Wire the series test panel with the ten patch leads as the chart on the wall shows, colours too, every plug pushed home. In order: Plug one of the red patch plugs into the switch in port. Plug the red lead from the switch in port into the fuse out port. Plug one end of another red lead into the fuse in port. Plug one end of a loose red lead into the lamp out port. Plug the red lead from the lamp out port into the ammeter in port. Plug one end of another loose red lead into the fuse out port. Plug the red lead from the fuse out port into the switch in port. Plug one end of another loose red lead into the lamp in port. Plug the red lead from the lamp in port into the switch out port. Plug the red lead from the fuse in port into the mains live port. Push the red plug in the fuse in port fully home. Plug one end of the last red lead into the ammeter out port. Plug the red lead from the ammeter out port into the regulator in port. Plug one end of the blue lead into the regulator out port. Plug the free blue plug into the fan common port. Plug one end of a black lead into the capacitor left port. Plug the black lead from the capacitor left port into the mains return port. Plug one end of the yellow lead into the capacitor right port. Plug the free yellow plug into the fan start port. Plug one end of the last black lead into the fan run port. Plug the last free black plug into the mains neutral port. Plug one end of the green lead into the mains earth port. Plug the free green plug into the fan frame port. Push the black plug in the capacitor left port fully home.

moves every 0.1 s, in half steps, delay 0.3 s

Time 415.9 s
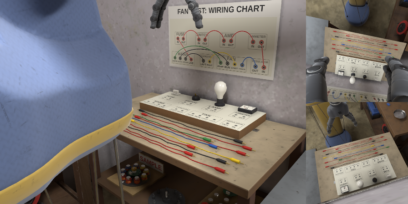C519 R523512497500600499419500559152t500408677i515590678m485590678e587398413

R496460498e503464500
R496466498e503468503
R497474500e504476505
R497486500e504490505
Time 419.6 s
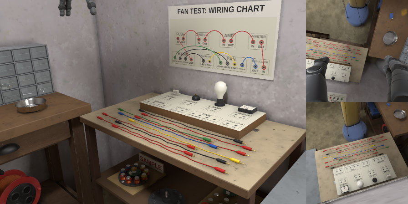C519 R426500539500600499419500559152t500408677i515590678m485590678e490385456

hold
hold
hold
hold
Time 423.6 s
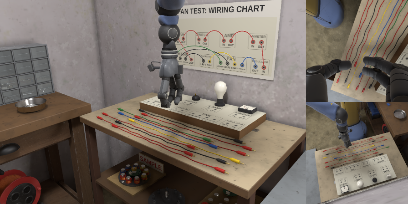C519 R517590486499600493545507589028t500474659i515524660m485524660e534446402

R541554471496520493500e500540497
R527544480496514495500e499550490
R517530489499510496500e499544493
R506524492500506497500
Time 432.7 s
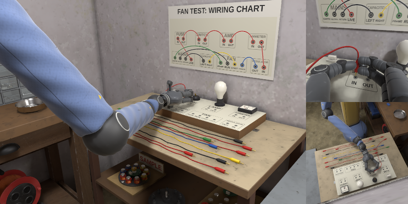C519 R538605581558509581582499442002t500487659i515512660m485512661e470574405

R500504503
R500502503
R500502503
R500502503
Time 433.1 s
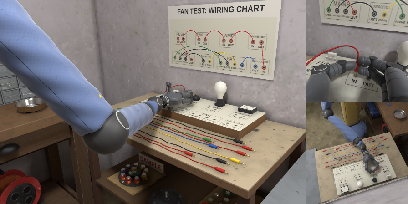C519 R538607581558509581581494442002t500487659i515512660m485512661e469574407

R498500501
R497500500
R499502498
R499502498
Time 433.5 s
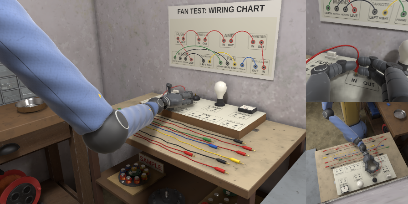C519 R539608582558509581581494442002t500487659i515512660m485512661e469574408

R497502500
hold
hold
R497504500498500501500
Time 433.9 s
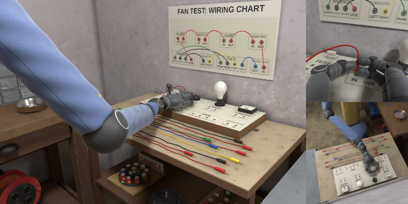C519 R539609582558509581581494442002t500487659i515512660m485512661e469575408

R497508500496500501500
R497512500e505496506
R497512500e502496509
R497514497
R496518498
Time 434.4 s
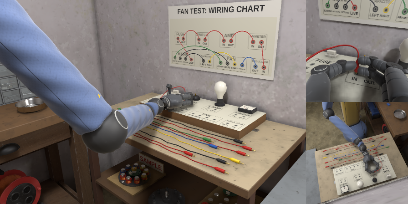C519 R539610582558510581581493442002t500487659i515512660m485512661e469574408

R497520500
R499516498
hold
hold
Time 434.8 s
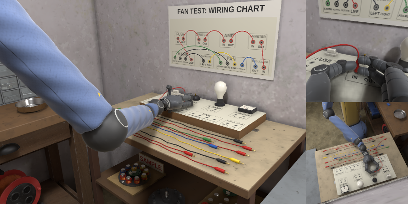C519 R539612582558510581581493442002t500487659i515512660m485512661e469574409

R499508498
R499502498
hold
R497500497
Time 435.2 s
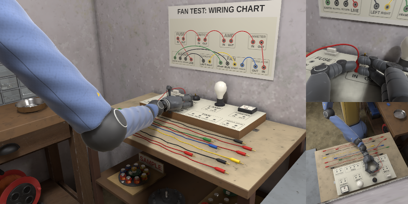C519 R539612582558510581581493442002t500487659i515512660m485512661e468574409

hold
hold
Rt500515490i500488493m500486492
Rt500507495i500495497m500494496
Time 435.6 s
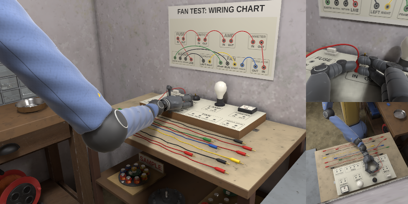C519 R539612582558511581581493442002t500487659i515512660m485512661e469574408

Rt500497499i500503499m500502498
Rt500493500i500506500m500506499
Rt500493501i500507501m500506500
R497500500t500494501m500506501
Rt500498500i500502501m500505501
hold
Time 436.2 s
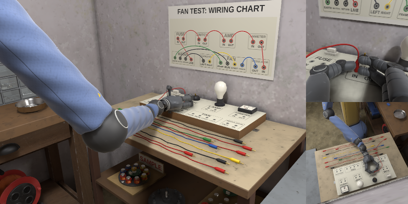C519 R539612582558511581581493442009t500483658i515515659m485515659e468574408

Rt500501500m500504501
hold
hold
R494498490m500502501
R486494480m500501501
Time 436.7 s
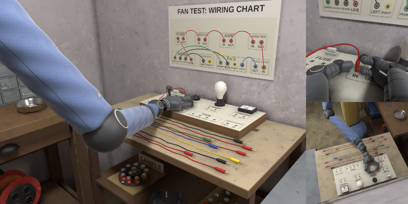C519 R539612582558511581581493442016t500480659i515518660m485519660e468574409

R476486468e503506466
R468474459500500503500t500495500i500504500m500504500e509504451
R466450456491500508500t500494500i500506500m500505500e522496439
R465434459479498512500t500494500m500504500e535484436
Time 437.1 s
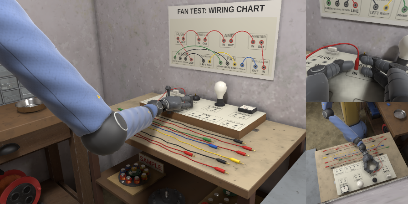C519 R536612578558511581581493442016t500480659i515518660m485521661e469575403

R460432468477488501500e551470439
R454442479480474485500
R447458487478460474500
R441468492477450467500
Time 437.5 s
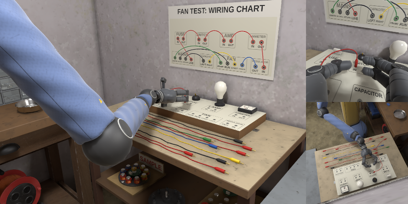C519 R528600569555523580584490446027t500474659i515524661m485525661e476572389

R438478495476446462500e580428462
R438484497477446460500e577424477
R439490499479446460500e568428487
R441496498481446459500e561432498
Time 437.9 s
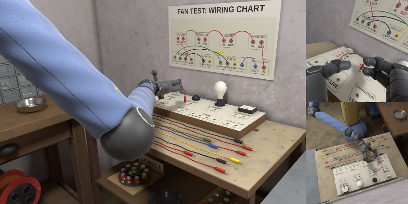C519 R517594567536526590590466474028t500474659i515524661m485525661e487564380

R442498499482448457500e556436508
R443498501484448456500
R442500502485446455500
R443502501487446453500
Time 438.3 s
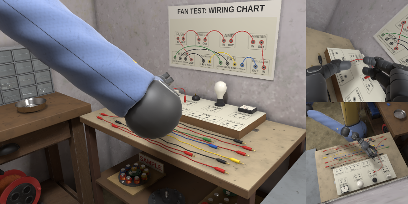C519 R502593567507534594573434519028t500474659i515524661m485525661e503546377

R446504501488446455500
R444504502491446455500
R444504502492446457500e532446551
R447504502492446457500e532444560
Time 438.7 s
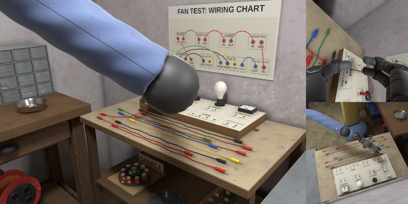C519 R489594567485544589533418546028t500474659i515524661m485525661e512535383

R450504503492446457500e526448565
R447506502492444457500e519450570
R449506504495444457500e516448578
R449506504497442459500
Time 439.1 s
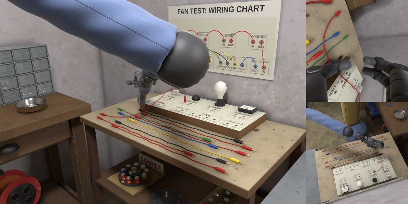C519 R477597567468555577484417553028t500474659i515524661m485525661e518525394

R449506504496442461500
R450506503496442461500
R449506504495440463500
R451508504495440463500
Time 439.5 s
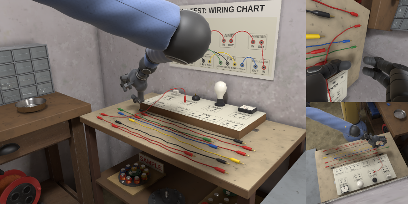C519 R466599567458568561439430537028t500474659i515524661m485525661e520515410

R451508504496440464500e485442607
R451506504496440467500e479440609
R451506504494438468500
R450510503494438468500
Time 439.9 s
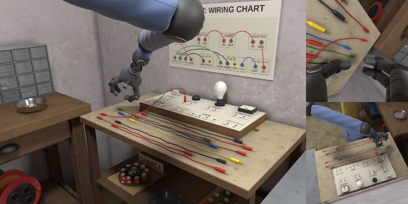C519 R456602567456581540413451503028t500474659i515524661m485525661e519503430

R449510504494436468500
R451512504493436470500
R454514505491438471500
R454518505491440474500e423454617
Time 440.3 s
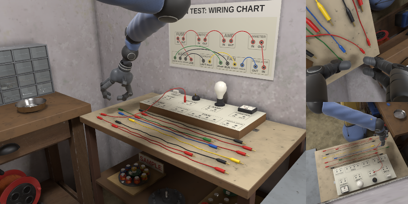C519 R445606567462591518413472461028t500474659i515524661m485525661e511492453

R459520503492448478500
R469520503493458482500
R479520500495470488500
R487518500496482493500
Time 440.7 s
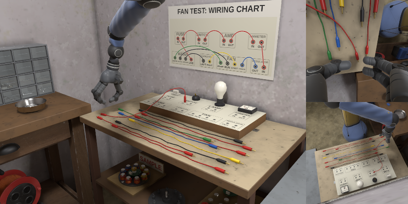C519 R437610567476597500434483427028t500474659i515524661m485525661e497483475

R493514498499490496500
R496508498500496497500
R494504500
R496500501
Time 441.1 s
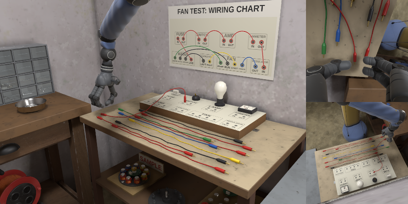C519 R434615567482598494446485417028t500474659i515524661m485525661e490482483

hold
hold
hold
hold
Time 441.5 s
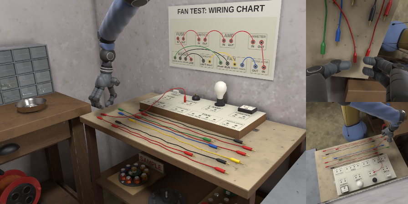C519 R434616567483598494446485417028t500474659i515524661m485525661e489482484

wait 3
R499518496500498500500t500507500i500494500m500494500
R500538494500496500500
R500538497
R500526500i500496499m500495499
R499520498t500499499i500498499m500498499
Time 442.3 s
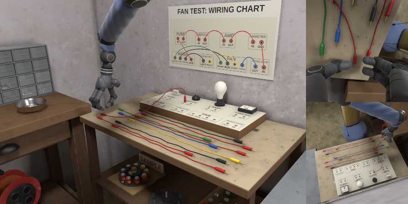C519 R434620567483598493448485416020t500479659i515521661m485521661e488485484

R497516500t500505497i500494497m500494497
R497512500t500500499i500499499m500498499
R499510498t500505498i500495498m500495498
Rt500499502i500502502m500501502
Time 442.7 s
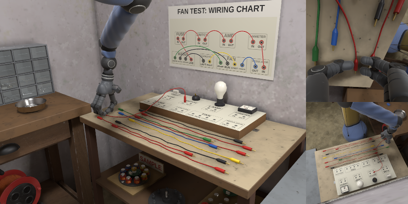C519 R435626567483598493448485416014t500481658i515517659m485517660e487489484

Rt500501500i500499500m500499500
Rt500501502i500498501m500498501
R497500500t500503502i500496501m500496501
Ri500496501m500496501
